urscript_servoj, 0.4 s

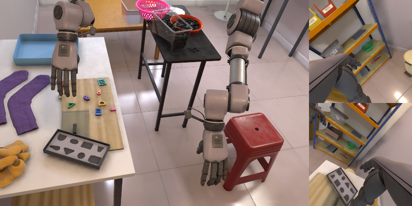R joints -40 63 117 21 -35 45, 358 -459 299, 0 0 -100, 100 0 0, 96, tips 15 -12 123, 26 105 124, 5 106 125, -16 106 122, -40 102 103. L joints 35 -17 39 154 40 -160, 623 -23 184, 0 0 -100, -100 0 0, 96, tips 15 12 123, 26 -105 124, 5 -106 125, -16 -106 122, -40 -102 103. Torso joints 730. Base. Camera 1082 -308 916, -71 14 -69, 8 99 12
servoj([-0.6970, 1.1037, 2.0403, 0.3634, -0.6053, 0.7899]) # right
rq_move(0) # right
set_thumb([0.015, -0.012, 0.123]) # right
set_index([0.026, 0.105, 0.124]) # right
set_middle([0.005, 0.106, 0.125]) # right
set_ring([-0.016, 0.106, 0.122]) # right
set_little([-0.040, 0.102, 0.103]) # right
servoj([0.6077, -0.2891, 0.6790, 2.6796, 0.6912, -2.7866]) # left
rq_move(0) # left
set_thumb([0.015, 0.012, 0.123]) # left
set_index([0.026, -0.105, 0.124]) # left
set_middle([0.005, -0.106, 0.125]) # left
set_ring([-0.016, -0.106, 0.122]) # left
set_little([-0.040, -0.102, 0.103]) # left
set_torso([0.730])
set_base([0.000, 0.000, 0.0000])

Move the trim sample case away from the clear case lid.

servoj([-0.7118, 1.1247, 2.0430, 0.3489, -0.5938, 0.8230]) # right
servoj([0.5999, -0.2904, 0.6985, 2.6831, 0.7033, -2.7956]) # left
set_torso([0.724])
set_base([0.000, 0.000, -0.0010])
